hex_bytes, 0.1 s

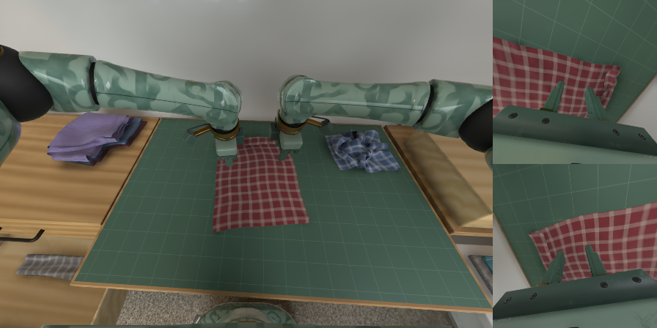R 105 411 379, -2 98 20, 6 20 -98, 40. L -52 414 359, -1 98 19, -10 -19 98, 40. Base. Head 0 52. Camera 1282, 0 78 62, 100 0 0

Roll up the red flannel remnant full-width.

8098F67EE7C78007FCA318127107F284280C7EAA20800800800800800
